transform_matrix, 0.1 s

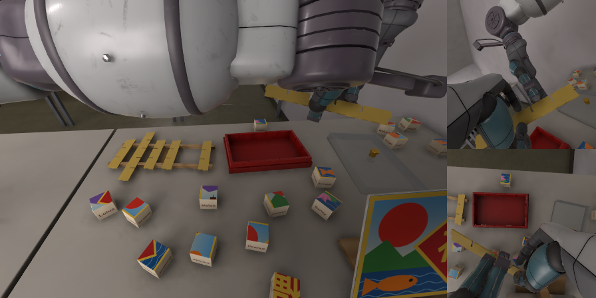R 528 -394 267, -57 61 -55, 42 -36 -83, 13, tips 22 42 154, 30 76 154, 6 75 155. L 552 -341 254, 33 -32 -89, -62 63 -46, 14, tips 24 -34 134, 26 -80 135, 9 -56 79. Base. Camera 267 -28 429, 73 -25 -63, -33 -94 0
right matrix: 0.707 0.421 -0.568 0.528 0.705 -0.363 0.609 -0.394 0.050 -0.831 -0.554 0.267; gripper: 0.013; thumb: 0.022 0.042 0.154; index: 0.030 0.076 0.154; middle: 0.006 0.075 0.155
left matrix: -0.712 -0.621 0.329 0.552 -0.703 0.634 -0.324 -0.341 -0.007 -0.461 -0.887 0.254; gripper: 0.014; thumb: 0.024 -0.034 0.134; index: 0.026 -0.080 0.135; middle: 0.009 -0.056 0.079
base: 0.000 0.000 0.000

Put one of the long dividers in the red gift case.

right matrix: 0.709 0.420 -0.567 0.523 0.704 -0.363 0.610 -0.388 0.051 -0.831 -0.553 0.261; gripper: 0.004; thumb: 0.022 0.047 0.154; index: 0.030 0.071 0.154; middle: 0.006 0.070 0.155
left matrix: -0.711 -0.621 0.329 0.552 -0.703 0.633 -0.323 -0.340 -0.008 -0.461 -0.887 0.254; gripper: 0.000; thumb: 0.025 -0.040 0.131; index: 0.027 -0.075 0.133; middle: 0.009 -0.055 0.079
